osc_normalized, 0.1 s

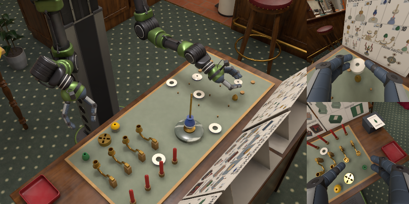R 446 -396 239, 53 -23 -82, -40 -92 0, 60, tips 0 -39 145, 12 38 147, -12 38 147. L 700 267 148, 62 64 -46, 63 -75 -20, 30, tips 0 25 145, 12 -21 146, -12 -25 147. Base. Camera 1182 -725 1112, -50 48 -72, 72 70 -4

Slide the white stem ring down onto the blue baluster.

[0.000, 0.000, 0.000, 0.000, 0.000, 0.000, 0.05, 0.000, 0.000, 0.000, 0.000, 0.000, 0.000, 0.000, 0.000, 0.000, -0.008, -0.117, 0.070, 0.001, 0.001, -0.046, 0.77, 0.000, 0.000, 0.000, 0.000, 0.000, 0.000, 0.000, 0.000, 0.000, 0.000, 0.000, 0.000]
